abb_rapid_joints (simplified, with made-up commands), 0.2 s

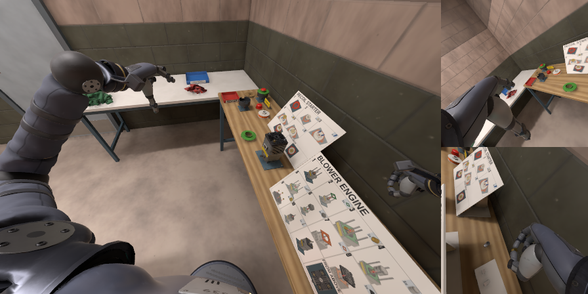R joints 63 86 -70 116 52 -60 59, 502 -445 1113, 5 -2 -100, 94 -33 6, 1, tips 18 35 106, 19 56 108, 7 45 62, -10 43 56, -22 41 51. L joints 37 66 -3 128 57 -77 33, 518 329 1326, 47 -4 -88, -88 8 -47, 96, tips 15 13 123, 24 -106 124, 6 -106 126, -10 -40 66, -22 -39 60. Torso joints 844. Base. Camera 127 22 1556, 66 19 -72, 27 -96 0
T_ROB_R: MoveAbsJ [63.0,86.3,-69.6,115.6,51.8,-60.3,59.3], v10, fine, tool0;
T_ROB_R: g_MoveTo 0.6;
T_ROB_R: Set_thumb [17.7,35.0,106.2];
T_ROB_R: Set_index [18.7,55.9,107.9];
T_ROB_R: Set_middle [6.6,45.2,62.3];
T_ROB_R: Set_ring [-10.0,42.9,55.9];
T_ROB_R: Set_little [-21.8,41.2,50.7];
T_ROB_L: MoveAbsJ [36.9,66.1,-2.9,127.9,56.7,-76.8,33.2], v10, fine, tool0;
T_ROB_L: g_MoveTo 96.0;
T_ROB_L: Set_thumb [14.8,12.7,122.8];
T_ROB_L: Set_index [23.9,-106.0,124.2];
T_ROB_L: Set_middle [6.5,-105.9,125.7];
T_ROB_L: Set_ring [-9.7,-40.2,66.1];
T_ROB_L: Set_little [-21.6,-39.0,59.6];
Set_torso [843.6];
Set_base [0.0,0.0,0.0];

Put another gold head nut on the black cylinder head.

T_ROB_R: MoveAbsJ [69.3,78.9,-71.3,115.4,50.6,-65.8,59.6], v400, fine, tool0;
T_ROB_R: g_MoveTo 0.2;
T_ROB_R: Set_thumb [18.5,40.0,104.1];
T_ROB_R: Set_index [19.6,51.3,105.6];
T_ROB_R: Set_middle [6.6,44.4,62.8];
T_ROB_R: Set_ring [-10.1,43.1,55.8];
T_ROB_R: Set_little [-21.1,40.4,51.4];
T_ROB_L: MoveAbsJ [36.9,66.1,-2.9,127.9,56.8,-76.8,33.1], v10, fine, tool0;
T_ROB_L: Set_thumb [14.8,12.8,123.1];
T_ROB_L: Set_index [23.8,-106.3,124.2];
T_ROB_L: Set_middle [6.4,-105.7,125.6];
T_ROB_L: Set_ring [-9.8,-40.3,65.4];
T_ROB_L: Set_little [-20.6,-39.1,59.1];
